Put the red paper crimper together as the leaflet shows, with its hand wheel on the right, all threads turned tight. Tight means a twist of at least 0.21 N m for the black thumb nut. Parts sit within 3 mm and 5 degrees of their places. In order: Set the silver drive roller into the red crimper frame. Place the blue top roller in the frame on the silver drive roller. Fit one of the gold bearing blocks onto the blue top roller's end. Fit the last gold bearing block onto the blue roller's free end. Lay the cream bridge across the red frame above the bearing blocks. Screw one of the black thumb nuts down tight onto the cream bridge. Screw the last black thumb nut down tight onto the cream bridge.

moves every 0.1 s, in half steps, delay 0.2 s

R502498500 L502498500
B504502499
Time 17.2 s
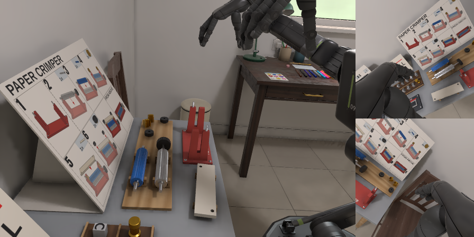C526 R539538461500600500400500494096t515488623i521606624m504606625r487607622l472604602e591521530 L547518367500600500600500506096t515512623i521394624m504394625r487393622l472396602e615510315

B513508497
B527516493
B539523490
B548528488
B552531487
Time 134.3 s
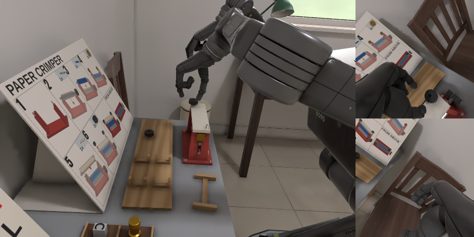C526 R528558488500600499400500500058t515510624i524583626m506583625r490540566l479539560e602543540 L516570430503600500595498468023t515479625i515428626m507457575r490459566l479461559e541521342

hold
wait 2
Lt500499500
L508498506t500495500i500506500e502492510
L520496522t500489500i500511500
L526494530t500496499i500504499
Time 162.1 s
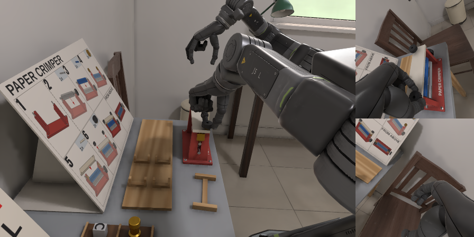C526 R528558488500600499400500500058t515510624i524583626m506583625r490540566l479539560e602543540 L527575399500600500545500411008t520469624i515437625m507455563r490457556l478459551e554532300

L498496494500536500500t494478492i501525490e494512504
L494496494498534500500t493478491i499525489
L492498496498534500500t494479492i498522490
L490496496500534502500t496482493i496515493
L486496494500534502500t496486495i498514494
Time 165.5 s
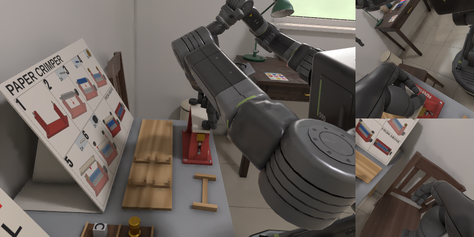C526 R528558488500600499400500500058t515510624i524583626m506583625r490540566l479539560e602543540 L529575398500600501449501414002t524464623i516438625m506455567r490458560l479460554e544544311

Lt495507500m500500502r500500502
Lt500499500i500499500m500499502
L504498498r500499501
Lt502496500
hold
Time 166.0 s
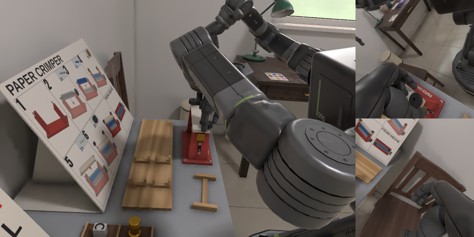C526 R528558488500600499400500500058t515510624i524583626m506583625r490540566l479539560e602543540 L528575399500600501449501414025t513483624i515428626m506457573r490460565l478461560e544544311

Lt501499500
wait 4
L500498498500498502500
hold
hold
hold
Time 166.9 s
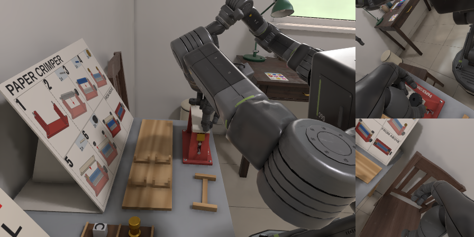C526 R528558488500600499400500500058t515510624i524583626m506583625r490540566l479539560e602543540 L528575399500600500450500414022t515479624i515427626m506456574r490460566l478461560e544544311

L486494498
L474490496500494500500
L476492498500460500500
L490496498500420500500e530476452
L500498496500394500500e544462436
L504496496502390502500
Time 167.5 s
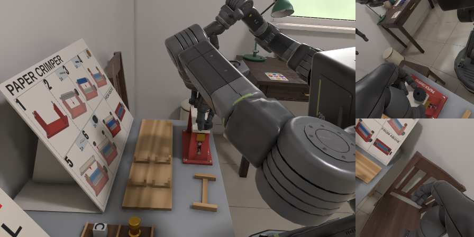C526 R528558488500600499400500500058t515510624i524583626m506583625r490540566l479539560e602543540 L524574399500600500457500410022t515479624i515427626m506456574r490460566l478461560e545544311

L504496498502394502500
L502498500502396500500
L502498500502398498500e514440506
L502498500500400500500
L502496500500398500500
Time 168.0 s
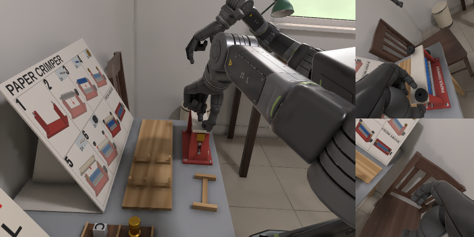C526 R528558488500600499400500500058t515510624i524583626m506583625r490540566l479539560e602543540 L524574398499600499541500409022t515479624i515427626m506456574r490460566l478461560e553533301

L502498498500392500500
L500498498502414502500e484452560
L500496500500452502500
hold
Lt501498500
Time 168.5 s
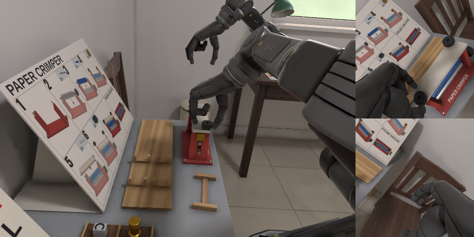C526 R528558488500600500400500500058t515510624i524583626m506583625r490540566l479539560e602542540 L524574398500600500595500468023t514480624i515427626m506456574r490460566l478461560e551520311

hold
L504500498
L510502496t502497500
L514504494502500498500
L512502494t501498500
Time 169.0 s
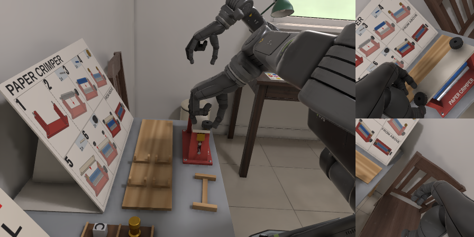C526 R528558488500600500400500500058t515510624i524583626m506583625r490540566l479539560e602542540 L524574398500600499597500474024t514480625i515427626m506456574r490460566l478461560e551518313

L508500496t499500500
Lt499501500
hold
Lt500499500i500502500
Lt500493500i500507500
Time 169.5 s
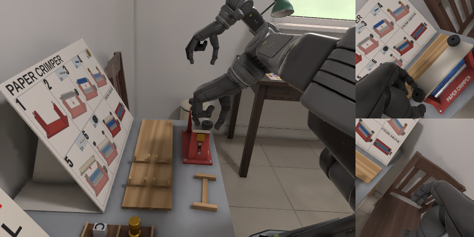C526 R528558488500600499400500500058t515510624i524583626m506583625r490540566l479539560e602543540 L526575398500600500597500474022t515478625i515427626m506456574r490460566l478461560e551519312

L502498500t500488500i500512500
Lt500494499i500506499l501500499
Lt501486496i502514496m500500497r500500498l501499498
Lt503476491i504524490r500500497l501500497
Lt503472489i504528488m500500497l501500497
L502496498500508500500t504471489i505529488m500500497r500500497l501500497
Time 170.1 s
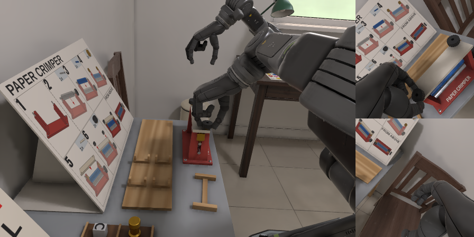C526 R528558488500600499400500500058t515510624i524583626m506583625r490540566l479539560e602543540 L526575398501600500597499474011t515471624i515434625m506456573r490459565l479461559e551518312

L502496500500522500500m500500497r500500497
L500496498500530502500t505472489m500500497l500500498
L498498490500534502500t508472489m500500497r500500497l500500498
L496498488500534500500i503526489m500500497l500500498
L496498488500534500500
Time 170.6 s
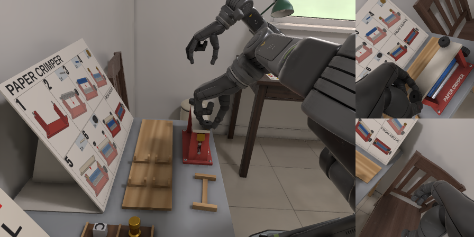C526 R528559488500600499400500500058t515510624i524583626m506583625r490540566l479539560e602543540 L527575400500600500592500460009t512471624i516437625m506456568r490460561l479461555e552520310

L496498492500534500500m500500497r500499498l500499498
L498498496500534500500
L500498496500534500500
L500498496500536500500i497527488m500499498r499499499l500499499e508512480
L502498496500530502500
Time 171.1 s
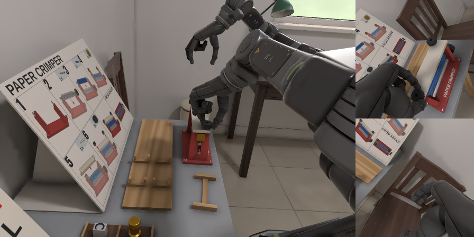C526 R528558487500600500400500500058t515510624i524583626m506583625r490540566l479539560e602542540 L526575398501600500577499436009t521470624i523436625m506456564r490459557l479460552e553525304

L502498496500522502500
L498496494500514500500i497526488r500499499l500499499
L496496494500512500500
L496498494500512500500
L496498494500512502500
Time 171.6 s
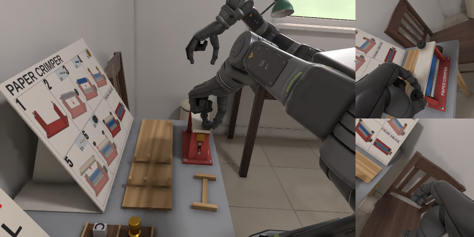C526 R528558488500600499400500500058t515510624i524583626m506583625r490540566l479539560e602543540 L527575399501600500563499422008t521469624i521437625m506455562r490458556l478458551e554528301

L496496494500516500500
L496496494500524500500
L496498494500532500500
L496498494500534502500
L496496494500536502500t496474490r500499500
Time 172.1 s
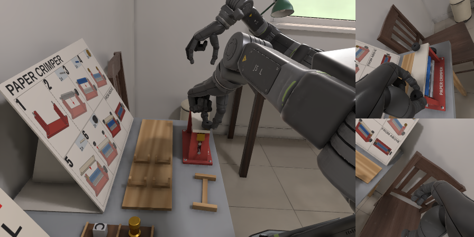C526 R528558488500600499400500500058t515510624i524583626m506583625r490540566l479539560e602543540 L527575399501600500550499414007t523468624i520437625m506455562r490458556l478458551e554530300

L496496494500534500500
L498496496500530500500t493475490
L498498496500522500500
L498496494500516500500t490476490e498502502
L496496494500512502500
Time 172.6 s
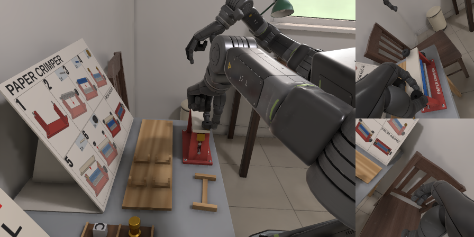C526 R528558488500600499400500500058t515510624i524583626m506583625r490540566l479539560e602543540 L527575399501600500526500403006t526467623i519437625m506455562r490457556l478458551e553535300

L492496494500512502500
L490496494500512502500t492479491
L490496494500516500500i500523489
L490496494500524502500t494479491i500523490
L490496496500532502500t494478491i498523490
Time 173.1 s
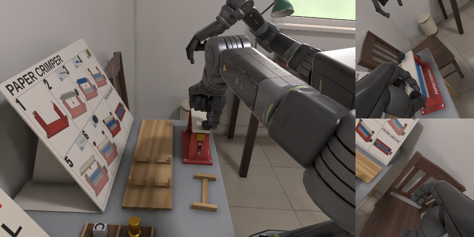C526 R528558488500600499400500500058t515510624i524583626m506583625r490540566l479539560e602543540 L528575399501600500515500401003t524465623i520439625m506455562r490457556l478458551e552536301

L488494498502534502500
L486494500502534502500i493511495
L486494500500534502500t495481492i494512494
L484494500500534502500t494481492i496516493e486506520
L478496500502534502500t495493498i499513495e484504524
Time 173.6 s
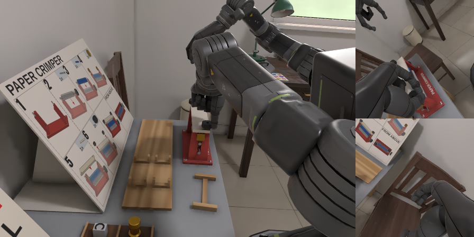C526 R528558487500600500400500500058t515510624i524583626m506583625r490540566l479539560e602543540 L529575398501600500488500401000t523455620i521448622m506455562r490457556l478458551e550540303

L478496498502534502500t494500501i499509497
L476496498502532504500t494503502i499505498
L474496498502524504500t494506503i500502500
Lt493508503i499500500m500500501l500500501
Lt492510504i499499501m500500502r500501501l501501502
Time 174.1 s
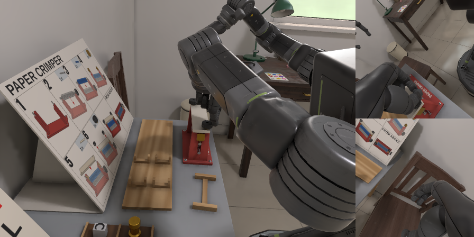C526 R529558488499600499400499500058t515510624i524583626m506583625r490540566l479539560e602543540 L529575399501600499460500408000t523451619i517447623m506455562r490457556l478458551e546542309

Lt491511504i499499500m500501504r500501503l501501503
L478498498t491512504i499499500m500501504r500502504l501501503
L496502498500500500500t491512504i499499500m500501504r500501504l500501503
Lm500500504r500501503l500501503
L498502496t489510504
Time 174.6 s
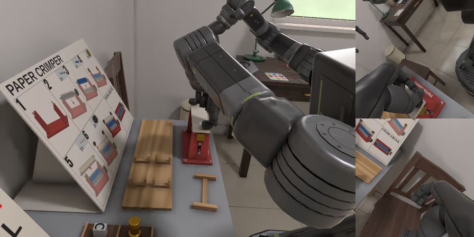C526 R528558488500600499400500500058t515510624i524583626m506583625r490540566l479539560e602543540 L528575399501600500457500410000t527452620i516442625m507456566r490458560l479459554e545543310

Lt491511503i500499500m500500502
Lr500500501
L500498498500500500500m500500501
Ll501500501
hold
L496500496
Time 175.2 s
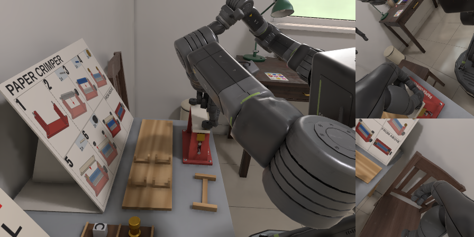C526 R528558488500600499400500500058t515510624i524583626m506583625r490540566l479539560e602543540 L529575399502600500456500410000t524455621i516442625m507456570r490459562l478460556e545543310

hold
Lt493509503i500499500r500500501
Lt492514503i499494500m500500502l500500501
Lt493520503i499488500r500500502l500500502
Lt493521503i499487501m500500502
Lt491524503i499491500m500500502r500500502
Lt490526503r500501501
Lt488528503i500499500r500501501
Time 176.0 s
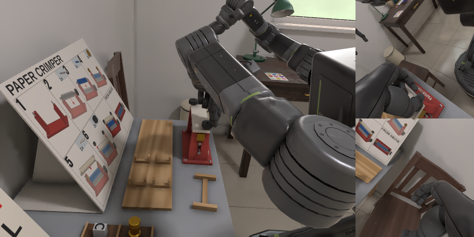C526 R528558488500600499400500500058t515510624i524583626m506583625r490540566l479539560e602543540 L530575400502600500456501410002t522460621i515431625m507456573r490459565l479460559e545543310

Lt487530502l500501501
Lt486532502
Lt494511500
Lt503492501
Lt506486501
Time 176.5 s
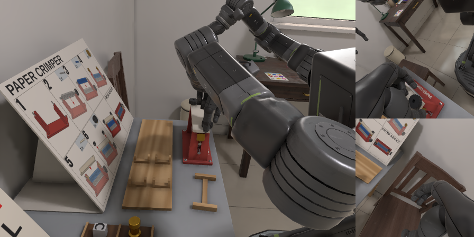C526 R528558487500600500400500500058t515510624i524583626m506583625r490540566l479539560e602543540 L529575399502600500457500410033t510490624i515427626m507456574r490460566l479461560e545543310

Lt505488500
hold
hold
hold
hold
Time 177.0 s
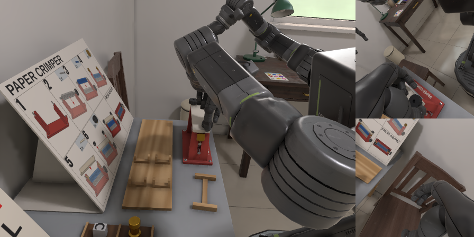C526 R528558488500600499400500500058t515510624i524583626m506583625r490540566l479539560e602543540 L529575399502600500456500410023t514480624i515427626m507456574r490460566l479461560e545543310

L492498496500498502500
L484498494500492504500
L484500494500462502500
L494500496500428502500
L502498498500406502500e540464446
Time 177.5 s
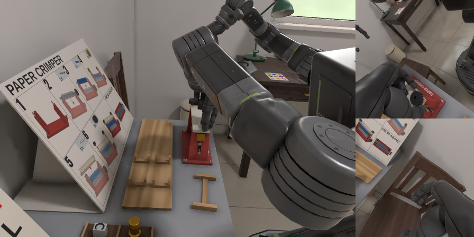C526 R528558488500600499400500500058t515510624i524583626m506583625r490540566l479539560e602543540 L527575399500600500460500408023t515479624i515427626m507456574r490460566l479461560e545543310

L504496498500402502500
L504496500502402500500e532442476
L502498500502402500500
L502498500502402500500
L502498498502406500500
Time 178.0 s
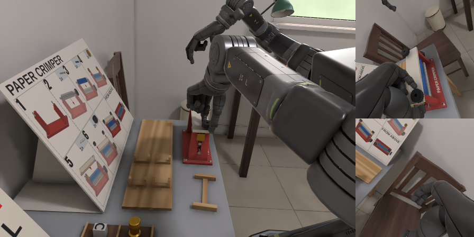C526 R528558488500600499400500500058t515510624i524583626m506583625r490540566l479539560e602543540 L526575398500600499534499406023t515479624i515427626m507456574r490460566l479461560e553534301

L498496496502436500500
L496496492
L496498492
hold
L500498498500500500500
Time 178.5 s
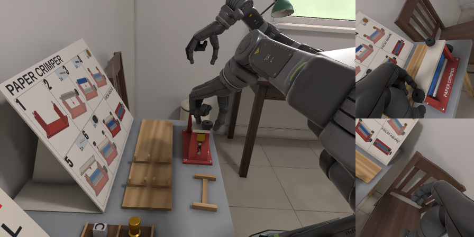C526 R528558488500600499400500500058t515510624i524583626m506583625r490540566l479539560e602543540 L526575398500600500576500435023t515479624i515427626m507456574r490460566l479461560e554525303

hold
hold
L502498498
Lt501499500i500504500
Lt500493500i500509500
Lt500490500i500512500
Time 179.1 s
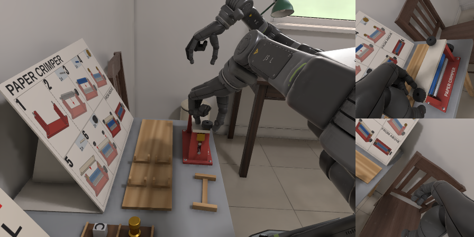C526 R528558488500600499400500500058t515510624i524583626m506583625r490540566l479539560e602543540 L526575398500600500576500435023t515479624i515427626m507456574r490460566l479461560e554525303

Lt500489500i500506500
Lt500499500i500504499
Lt501490497i502514495m500500498r500500498l500499498
Lt502480493i504524491m500500497r500500497l501500497
Lt503476491i505527489l501499497
L504498498500502500500t503475490i505527488m500500497r500500497l501499497
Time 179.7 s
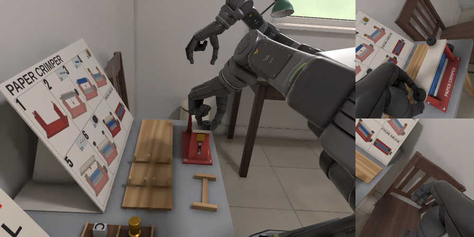C526 R528558488500600499400500500058t515510624i524583626m506583625r490540566l479539560e602543540 L525575398500600500576500435012t515472624i515435626m507456574r490460566l479461560e554525302

L504498500500508500500t503473489i506530487m500500497r500500497
L504498500500516500500m500500497l500500498
L504496500500522500500m500500497r500500497l500500498e502506492
L504496500500524500500t502474490m500500497l500500498
L504498502500524500500i505529488m500500497r500499497l500499498
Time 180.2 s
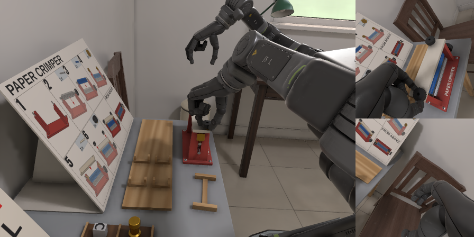C526 R528558488500600500400500500058t515510624i524583626m506583625r490540566l479539560e602543540 L525575397500600500573500432009t515470624i515437625m507456569r490460561l479460555e554526302

L504498502500522500500t500475491m500500497l500499498
L506496502502518500500
L508498502502514498500t501477492i504527489m500499498r499499499l500499498
L510498502500510498500t504479493i503525490m500499498r499499499
L510498504500510500500t504481493i504524490
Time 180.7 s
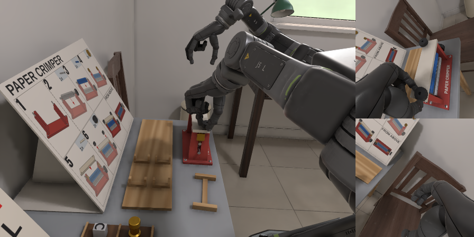C526 R528558487500600500400500500058t515510624i524583626m506583625r490540566l479539560e602543540 L524575397500600500561500421007t514469623i517438625m507456565r491459558l479459552e555528300

L510498504500510500500t504482494i504523491r500499499
L510498504502510498500t503483494i502523491
L502496498500498502500t503482494r500498499
hold
hold
